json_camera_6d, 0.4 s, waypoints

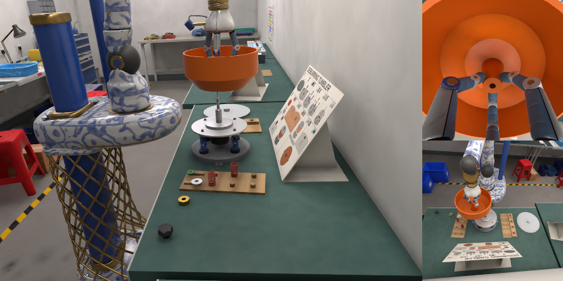R 29 -237 955, 5 92 40, 20 -40 89, 30, tips 0 -23 146, 19 11 145, -20 12 146. Base. Camera 506, -6 -91 -40
{"arm": {"position": [0.029, -0.237, 0.955], "rotation": [-0.978, -0.035, 0.206, 0.202, -0.401, 0.894], "gripper": 0.030, "thumb": [0.000, -0.023, 0.146], "index": [0.019, 0.011, 0.145], "middle": [-0.020, 0.012, 0.146]}, "base": [0.000, 0.000, 0.000]}

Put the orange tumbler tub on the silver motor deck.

{"arm": {"position": [0.016, -0.276, 1.019], "rotation": [-0.978, -0.037, 0.206, 0.202, -0.410, 0.890], "gripper": 0.015, "thumb": [0.000, 0.003, 0.132], "index": [-0.010, -0.005, 0.125], "middle": [0.009, -0.007, 0.125]}, "base": [0.000, 0.000, 0.000]}
